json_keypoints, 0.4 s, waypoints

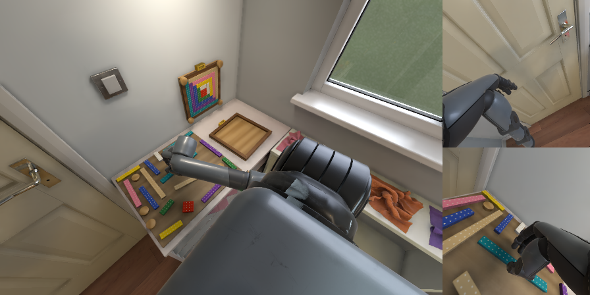R 528 -238 55, -1 0 -100, 100 2 -1, 29, tips 16 24 124, 26 69 125, 6 70 125, -13 40 67. L 495 471 290, 0 0 -100, -100 0 0, 96, tips 17 13 122, 29 -106 123, 6 -107 125, -18 -107 121. Base. Head -50 51. Camera 99 -59 693, 40 -49 -78, -77 -64 0
{"right": {"points": [529.6, -237.8, 174.5, 504.0, -238.4, 54.8, 552.8, -237.1, 54.3], "thumb": [16.5, 24.0, 123.5], "index": [25.5, 69.2, 125.0], "middle": [5.6, 69.5, 124.5], "ring": [-13.1, 40.5, 66.7]}, "left": {"points": [494.8, 471.5, 409.7, 436.8, 471.5, 289.8, 552.8, 471.4, 289.7], "thumb": [16.8, 12.6, 122.0], "index": [29.1, -106.0, 123.5], "middle": [5.6, -106.9, 124.6], "ring": [-18.0, -107.0, 121.0]}, "base": [0.0, 0.0, 0.000], "head": [-0.878, 0.888]}

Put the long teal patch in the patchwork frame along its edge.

{"right": {"points": [529.7, -236.9, 150.7, 504.7, -238.2, 30.8, 553.7, -237.0, 30.6], "thumb": [16.6, 23.7, 123.5], "index": [25.3, 69.2, 125.3], "middle": [5.6, 69.6, 124.5], "ring": [-13.2, 40.6, 66.7]}, "left": {"points": [495.0, 471.6, 409.6, 437.0, 471.6, 289.6, 553.0, 471.6, 289.5]}, "head": [-0.876, 0.888]}
